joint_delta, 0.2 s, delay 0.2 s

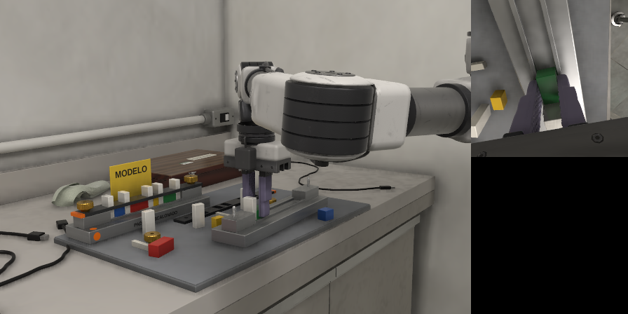R joints -85 92 85 125 -94 -93 40, 604 153 55, 1 1 -100, -99 -17 -1, 19. Torso joints 663. Camera -52 834 317, 71 -68 -18, -69 -72 -2

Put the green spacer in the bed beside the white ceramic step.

R498499499502503501500515
